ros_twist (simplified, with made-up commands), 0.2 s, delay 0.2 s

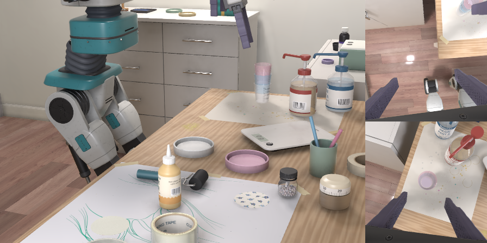R 589 -62 955, 26 2 -97, 10 -99 0, 86. L 439 138 1029, 0 0 -100, 0 -100 0, 128. Camera 950 -1863 1297, -30 90 -32, 95 31 -2

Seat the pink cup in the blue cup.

finished: true
